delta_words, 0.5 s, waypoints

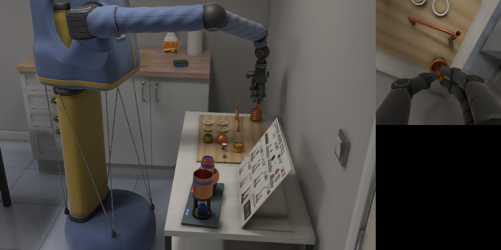R 393 859 2123, 0 100 0, -28 0 96, 6, tips 0 -15 176, 15 13 177, -15 14 178. Base. Camera 994, 1 43 90, 100 -2 0

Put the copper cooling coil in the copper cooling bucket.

R left 5 up 35 near 15 tipaway 0 close 6t500510496i500493497m500490496 B500500500
